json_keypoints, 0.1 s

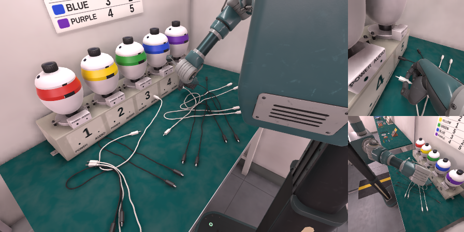R 426 -447 31, 43 -11 -89, -26 -97 0, 0, tips 17 35 106, 19 55 108, 6 46 62, -10 43 56, -22 42 51. Base. Camera 92 348 538, 34 -70 -62, -91 -41 -3
{"arm": {"points": [373.9, -432.9, 138.2, 428.4, -436.9, 30.9, 423.1, -456.5, 30.8], "thumb": [17.4, 35.2, 106.1], "index": [18.6, 55.2, 108.0], "middle": [6.3, 45.7, 61.8], "ring": [-10.1, 43.5, 55.6], "little": [-22.5, 41.7, 50.6]}, "base": [0.0, 0.0, 0.000]}

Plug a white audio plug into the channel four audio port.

{"arm": {"points": [379.6, -435.2, 139.8, 431.8, -439.0, 31.3, 426.4, -458.3, 31.3], "thumb": [19.3, 46.5, 101.0], "index": [21.7, 43.6, 100.4], "middle": [6.3, 45.4, 61.5], "ring": [-10.3, 43.7, 54.9], "little": [-21.7, 42.3, 49.8]}}
